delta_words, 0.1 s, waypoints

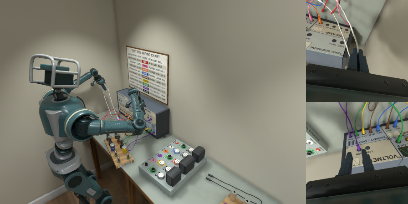R -95 718 1271, 29 93 23, -64 1 77, 25. L -489 686 1698, 31 92 26, -66 1 75, 3. Base. Camera 1779, -1 44 90, 100 2 0

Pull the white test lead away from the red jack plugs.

R right 0 L up 16 near 1 tipaway 0 close 3 B500500500
